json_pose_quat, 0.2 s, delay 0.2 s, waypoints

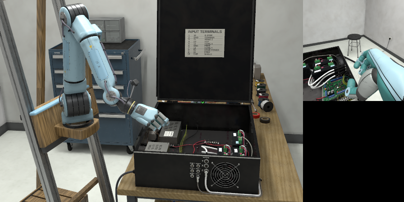R 722 -144 1002, 43 51 -74, 88 -43 21, 18, tips 17 24 106, 17 69 108, 6 44 74, -10 40 66, -22 39 60. Camera 1310 -1493 1633, -40 85 -34, 91 42 -3
{"arm": {"position": [0.722, -0.144, 1.002], "rotation": [0.099, -0.772, -0.525, -0.343], "gripper": 0.018, "thumb": [0.017, 0.024, 0.106], "index": [0.017, 0.069, 0.108], "middle": [0.006, 0.044, 0.074], "ring": [-0.010, 0.040, 0.066], "little": [-0.022, 0.039, 0.060]}}

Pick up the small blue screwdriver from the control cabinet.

{"arm": {"position": [0.757, -0.076, 0.995], "rotation": [0.119, -0.753, -0.572, -0.302], "gripper": 0.014, "thumb": [0.017, 0.025, 0.106], "index": [0.017, 0.068, 0.108], "middle": [0.007, 0.044, 0.075], "ring": [-0.010, 0.039, 0.066], "little": [-0.021, 0.039, 0.060]}}
